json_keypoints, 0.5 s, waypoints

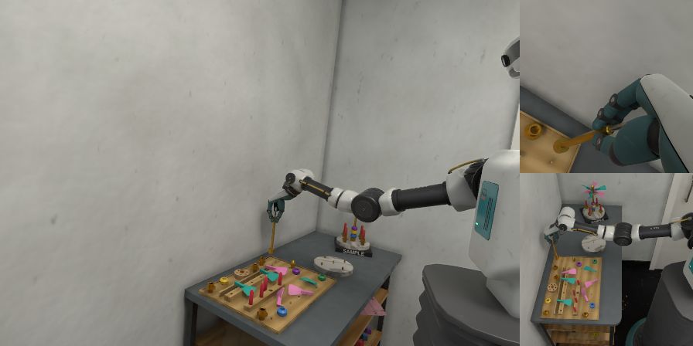R 650 -510 200, 0 0 -100, 96 -27 0, 3, tips 16 39 124, 23 54 125, 6 58 125, -10 43 56, -22 42 51. Base. Camera 304 713 545, 33 -94 -12, -93 -34 9
{"arm": {"points": [649.8, -510.3, 320.0, 639.0, -507.2, 200.0, 660.8, -513.3, 200.0], "thumb": [15.7, 38.6, 124.0], "index": [23.5, 54.1, 125.2], "middle": [6.4, 58.4, 124.9], "ring": [-10.0, 42.8, 56.2], "little": [-22.0, 41.9, 51.4]}, "base": [0.0, 0.0, 0.000]}

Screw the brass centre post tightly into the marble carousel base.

{"arm": {"points": [648.8, -510.8, 321.0, 639.3, -508.0, 201.0, 658.6, -513.4, 201.0], "thumb": [15.7, 47.2, 121.0], "index": [22.5, 50.3, 123.9], "middle": [6.2, 52.3, 122.3], "ring": [-10.3, 42.6, 56.3], "little": [-21.6, 41.9, 51.4]}, "base": [1.1, 5.0, -0.135]}
